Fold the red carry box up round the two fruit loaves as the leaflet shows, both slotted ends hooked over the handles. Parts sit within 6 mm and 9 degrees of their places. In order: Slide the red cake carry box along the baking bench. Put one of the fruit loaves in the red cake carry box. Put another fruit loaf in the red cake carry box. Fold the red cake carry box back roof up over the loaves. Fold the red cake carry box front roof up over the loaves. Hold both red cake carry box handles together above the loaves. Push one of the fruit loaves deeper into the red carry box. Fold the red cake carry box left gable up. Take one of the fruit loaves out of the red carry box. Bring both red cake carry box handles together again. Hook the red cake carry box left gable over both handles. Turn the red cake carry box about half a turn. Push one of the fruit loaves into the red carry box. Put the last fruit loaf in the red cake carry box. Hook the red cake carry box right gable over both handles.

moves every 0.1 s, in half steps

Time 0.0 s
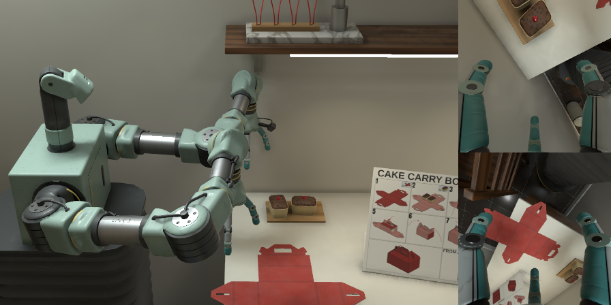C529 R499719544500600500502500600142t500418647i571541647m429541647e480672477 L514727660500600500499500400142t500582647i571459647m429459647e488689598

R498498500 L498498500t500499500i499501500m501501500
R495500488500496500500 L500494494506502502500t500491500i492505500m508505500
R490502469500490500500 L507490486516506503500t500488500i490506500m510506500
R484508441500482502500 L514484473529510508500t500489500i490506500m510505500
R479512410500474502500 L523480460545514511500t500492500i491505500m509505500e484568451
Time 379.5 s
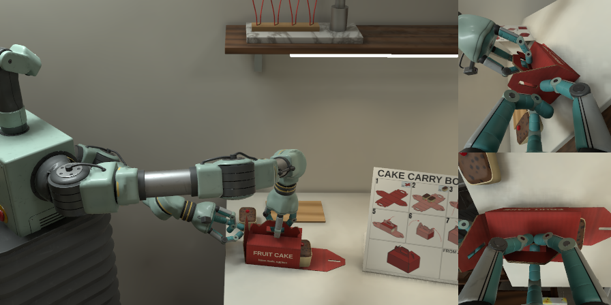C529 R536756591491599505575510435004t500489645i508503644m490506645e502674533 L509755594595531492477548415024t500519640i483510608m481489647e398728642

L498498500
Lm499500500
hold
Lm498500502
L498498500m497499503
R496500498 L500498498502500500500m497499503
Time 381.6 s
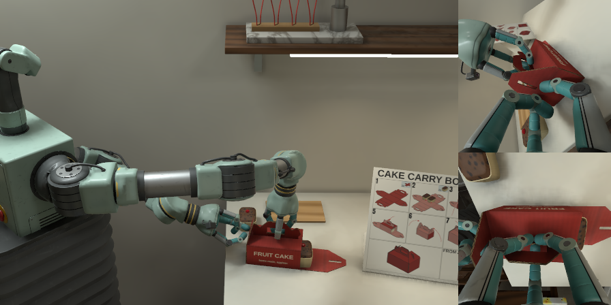C529 R536756590492600505575510435004t500489645i508504644m491507645e502674531 L512754592595531497479556420024t500518639i483510608m480489647e402728638

L504494500498490500500m489496502
L508490499498482500500m492496501
Rt500501500 L512484499498480500500m497497499
L516480497498484500500m505498498
Ri497499499m504496498 L516478497t500499498m512500496e522486478
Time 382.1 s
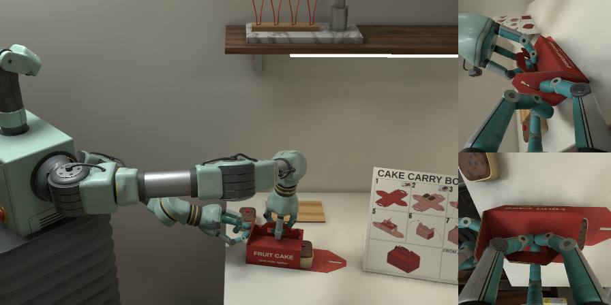C529 R536756590491599506575510435004t500490645i508504644m491507645e502674531 L514753592595531506487555417029t500518639i483510608m473486647e403730632

Rt500501499 L516480495t500498496m511501497
L518482495t500499497
L518486495t500499499
L516488495t500501502
L512490497t500501503
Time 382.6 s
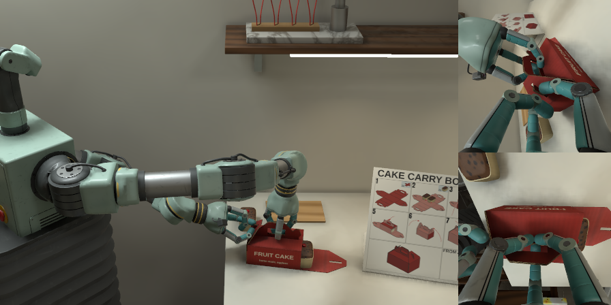C529 R536756590491599505575510435004t500490644i508504644m491507645e502674531 L518750592595531508489555417022t500517636i483510608m484487644e406727630

L508492497
L506494498t500501501
Lt500501500
Lt500502498
Lt500502498
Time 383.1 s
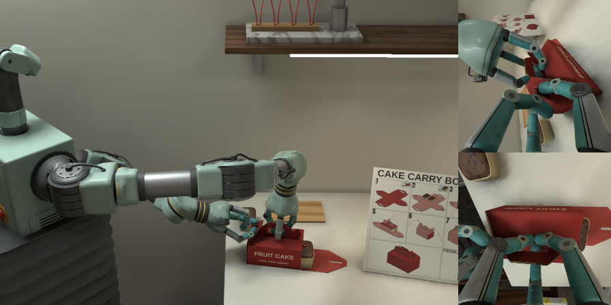C529 R536756589491599505575510435004t500490644i508504644m491507645e502674531 L519749591595531508489555417021t500517636i483510608m485487644e407726629

Lt500503497
Lt500501497
L500500498
L502502498t500499505
L504502498t500499505
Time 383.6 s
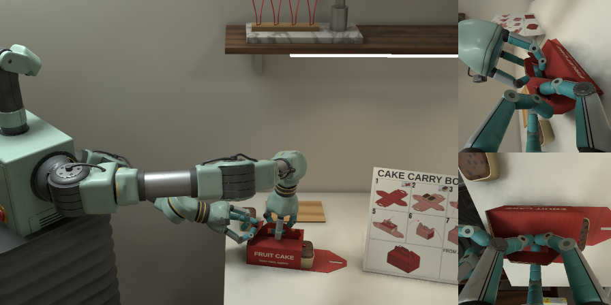C529 R536756589491599505575510435004t500490644i508504644m491508645e502674531 L519750591595531508489555417022t500518635i483510608m485486644e407726629

L504504498t500499505
L504504500t500498503
L504504500t500499501
R494498500 L504504502
R494496500 Lt500503498
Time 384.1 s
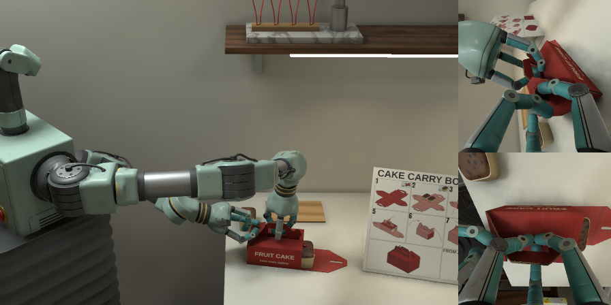C529 R536756589491599505575510435004t500490644i508504644m492508645e502675532 L520750591595531507488554417020t500514637i483510608m484486644e407726628

R494494500 Lt500506498
hold
R494492500 L496500502
Rt500501500m503495498 L492498501
Ri496500499 L484496501t500501505
